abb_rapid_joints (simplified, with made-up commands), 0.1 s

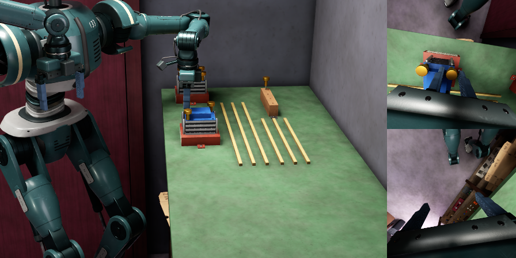R joints -20 133 42 134 -51 72 -118, 291 -198 1051, 0 0 -100, 0 100 0, 110. L joints 69 74 -70 134 -93 95 -80, 316 276 914, -3 1 -100, -65 76 2, 34. Torso joints 359. Base. Camera 1562 -1133 1623, -60 70 -39, 76 65 0
T_ROB_R: MoveAbsJ [-19.9,133.3,42.1,134.4,-50.5,72.3,-118.4], v10, fine, tool0;
T_ROB_R: g_MoveTo 110.0;
T_ROB_L: MoveAbsJ [68.7,73.6,-69.6,133.9,-93.1,95.1,-80.4], v10, fine, tool0;
T_ROB_L: g_MoveTo 34.4;
Set_torso [359.1];
Set_base [0.0,0.0,0.0];

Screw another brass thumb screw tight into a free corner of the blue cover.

T_ROB_R: MoveAbsJ [-20.1,133.3,41.9,134.6,-50.9,71.9,-118.3], v10, fine, tool0;
T_ROB_L: MoveAbsJ [68.7,73.6,-70.1,134.0,-93.7,94.8,-50.2], v20, fine, tool0;
Set_torso [361.6];
Set_base [-0.1,0.0,0.0];
